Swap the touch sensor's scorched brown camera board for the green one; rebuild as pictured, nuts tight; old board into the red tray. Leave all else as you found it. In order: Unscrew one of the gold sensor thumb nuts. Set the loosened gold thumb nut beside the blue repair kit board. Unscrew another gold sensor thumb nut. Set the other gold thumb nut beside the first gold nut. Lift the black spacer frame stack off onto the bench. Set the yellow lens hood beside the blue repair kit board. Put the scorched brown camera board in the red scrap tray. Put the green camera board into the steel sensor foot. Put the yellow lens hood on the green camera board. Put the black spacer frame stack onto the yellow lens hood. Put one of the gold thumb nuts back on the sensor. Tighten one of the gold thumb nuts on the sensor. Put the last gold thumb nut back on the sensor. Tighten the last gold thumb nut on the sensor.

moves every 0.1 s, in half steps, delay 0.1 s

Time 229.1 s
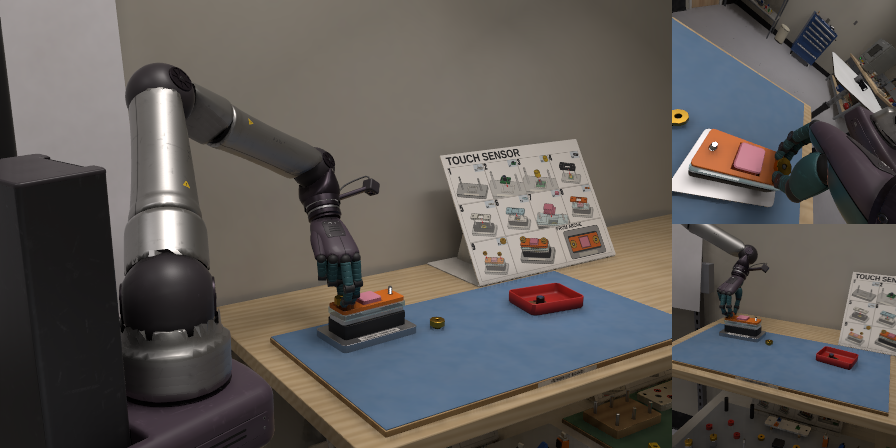C515 R502620568501600500534500406017t515531623i523560625m506566626r490543555l478542551e435530536

R500498497500500500500
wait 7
Rt504517495i499493498m500487495
Rt501505499i500498499m500496499
Rt500499500i500501500m500501500
Rt500497500i500504500m500503500
Rt500495500i500507500m500505500
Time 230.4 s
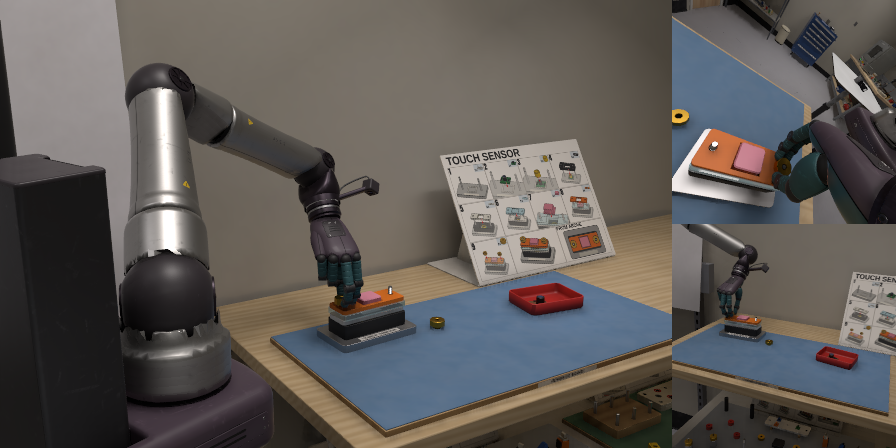C515 R502620568501600500534499406019t514529624i524561625m506567626r490543555l478542551e435530536

Rt501491500i500512500m500507499r500499502l500499501
Rt501493500m500505499r500498506l501498505
Ri500506500m500502499r500498505l501497505
R503496497i500501501m500499500r500498507l501498506
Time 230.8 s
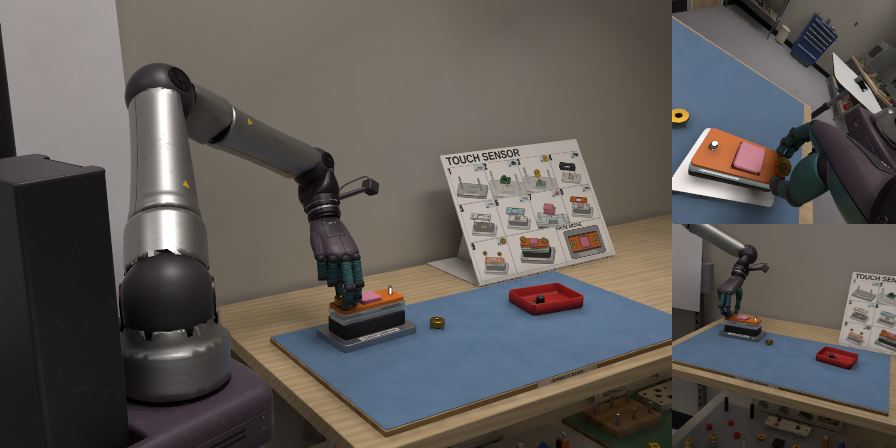C515 R502620568501600500534499406037t515521624i524573625m506574625r490542559l478540553e435530536

R500484497t500500501l500500503
R501470498502498501500i500499500r500499504l500500503
R506458500502488501500
R517456501500472500500r500500502
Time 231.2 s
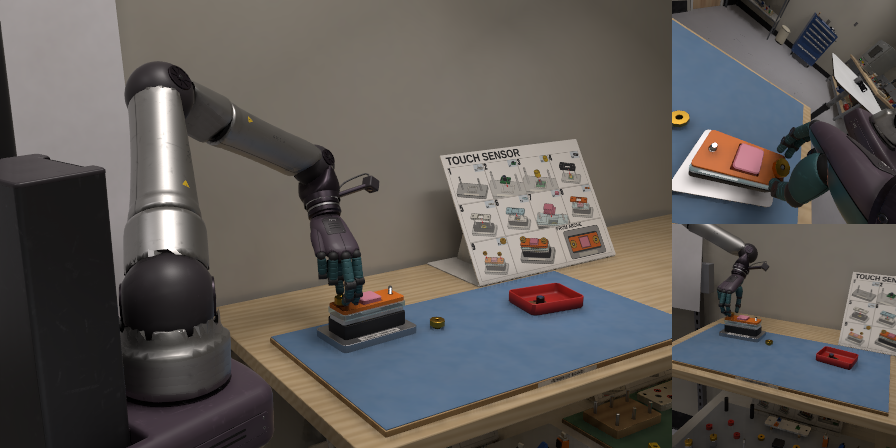C515 R502617568501600500534500406037t515521625i524573626m506573626r490540565l478539558e435528534

R533464507500446500500l501500501
R549474513500422500500
R562486516500400500500
R570496517498386499500
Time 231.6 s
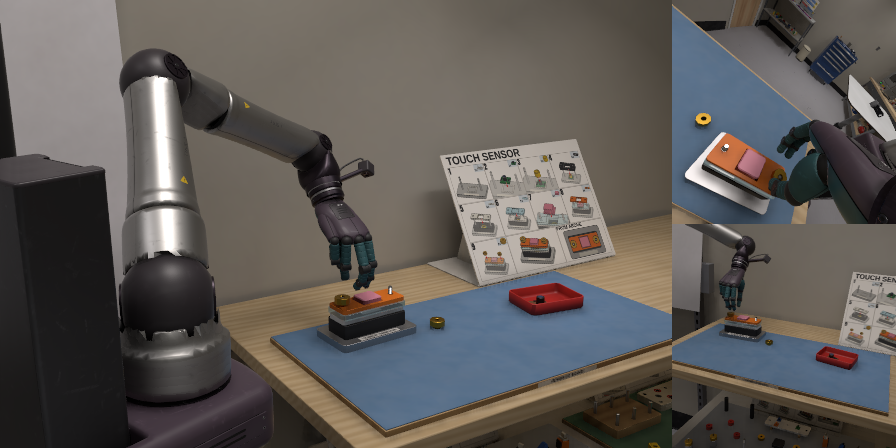C515 R507612570500600500558500418037t515521625i524572625m506573626r490540566l479539559e434523530

R574504518500380497500
R574508521501378498500
R574514521501378498500
R573516519501380498500
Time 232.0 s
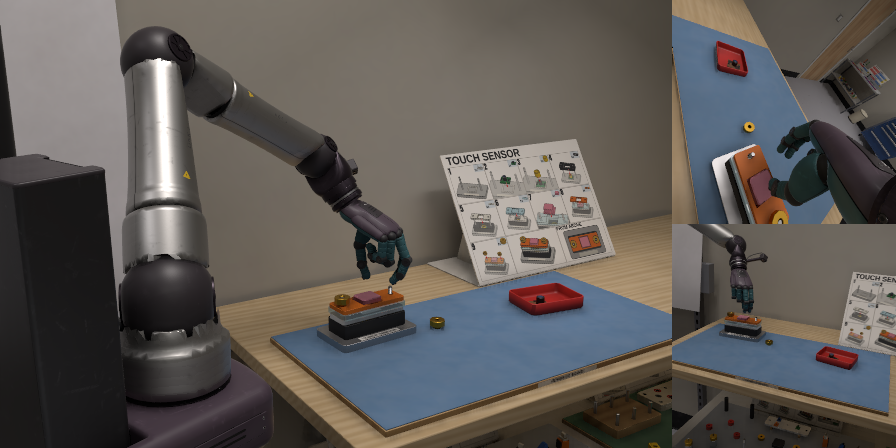C515 R521612574499600500598500482037t515521625i524572625m506573626r490540566l479539559e442514521

R565520516501392498500
R557522514503406500500e617478457
R552524512503416500500e624488455
R548526511503424500500e633500450
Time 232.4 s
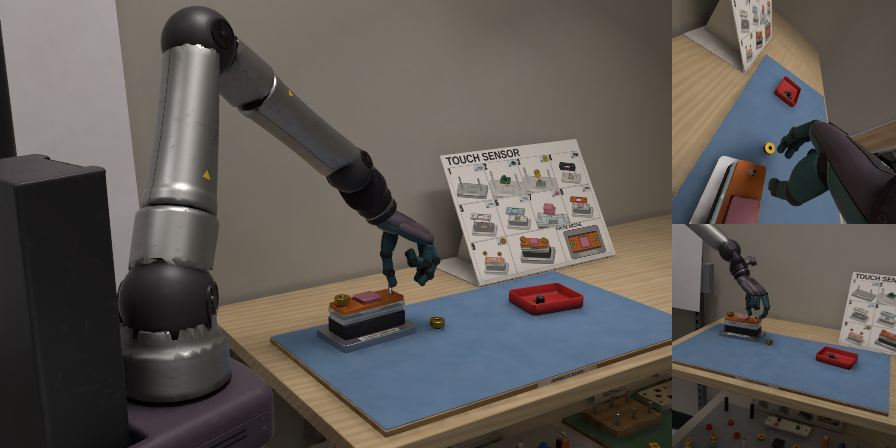C515 R532616577499600499590501544037t515521625i524572625m506573626r490540566l479539559e461509514

R546528510503428500500e643510442
R545530509503432500500e650522433
R542540509503438500500e653538433
R538550508504444501500e651552436
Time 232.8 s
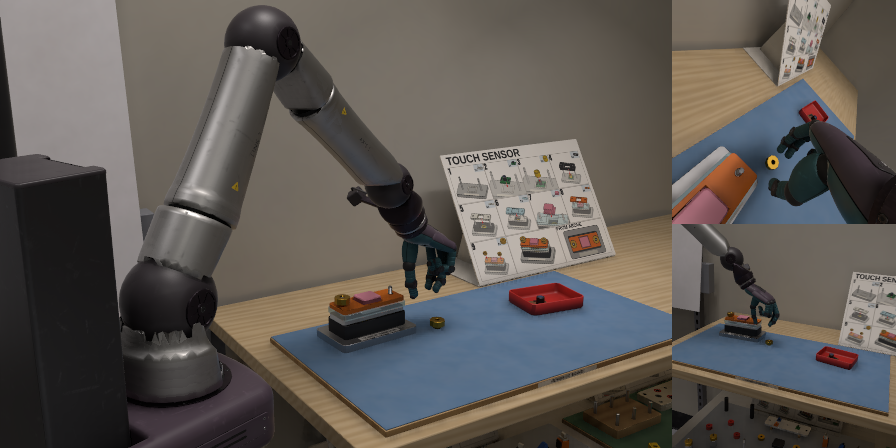C515 R538621579500600498567502574037t515521625i524572625m506573626r490540566l479539559e479511507

R527550505504460501500
R517540501504476501500
R506524500
R500512500
